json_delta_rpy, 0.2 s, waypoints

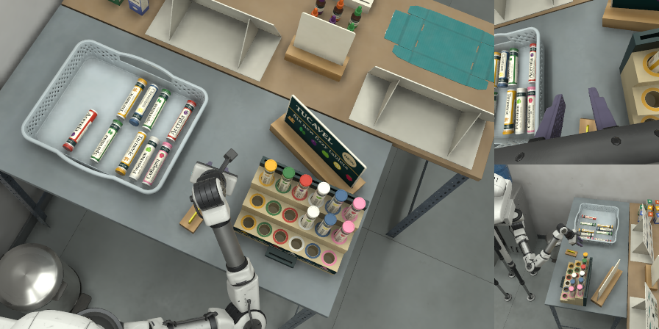R 738 -161 1064, 59 3 -80, -10 -99 -11, 35. Base. Camera 193 -250 2494, 37 1 -93, 20 -98 7

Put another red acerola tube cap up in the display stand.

{"arm": {"position": {"x": 87.2, "y": 58.6, "z": -10.6}, "rotation": {"roll": -0.4, "pitch": 12.2, "yaw": -2.9}}, "base": {"forward": 0.5, "left": 0.1, "turn_left": 0.0}}
